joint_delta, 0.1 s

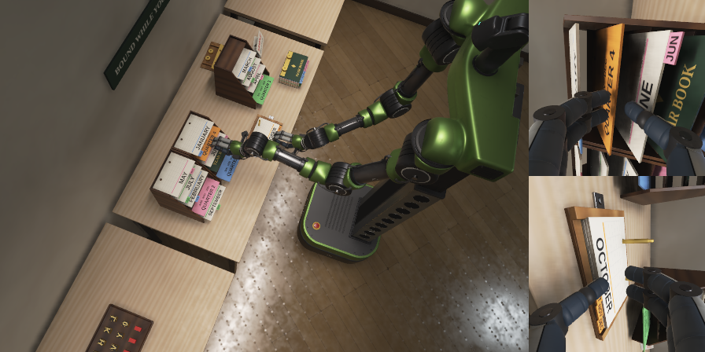R joints -39 -2 76 -20 -56 50, 521 -13 53, 91 -4 -42, 42 -2 91, 18, tips 0 -18 145, 12 17 146, -12 17 146. L joints -4 17 77 -1 -69 3, 744 178 198, 91 -3 -42, -42 1 -91, 16, tips 0 17 146, 12 -16 146, -12 -16 146. Torso joints 816. Base. Camera 434 808 1723, 5 -35 -94, -94 -32 7

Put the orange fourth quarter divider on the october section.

R590470586543474381501t500500500i500500500m500501500 L500524457499536501494t500496500i500504500m500504500 B500500500
